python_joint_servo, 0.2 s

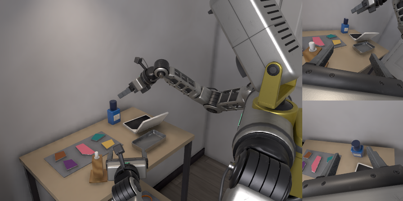R joints 50 35 -28 101 -147 80 28, 617 -245 172, 79 6 -61, 6 -100 -2, 70. L joints 14 41 -28 122 79 -33 148, 438 55 104, 49 -86 -17, -87 -50 1, 95. Torso joints 312. Base. Camera 76 648 627, 38 -82 -43, -91 -42 0
right.servo_j([0.872, 0.616, -0.491, 1.756, -2.572, 1.392, 0.485])
right.gripper.move(0.070)
left.servo_j([0.236, 0.718, -0.487, 2.123, 1.373, -0.568, 2.585])
left.gripper.move(0.095)
torso.move(0.312)
base.move(0.000, 0.000, 0.000)

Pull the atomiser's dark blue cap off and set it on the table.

right.servo_j([0.914, 0.555, -0.543, 1.575, -2.620, 1.340, 0.461])
left.servo_j([0.202, 0.657, -0.527, 2.120, 1.214, -0.532, 2.648])
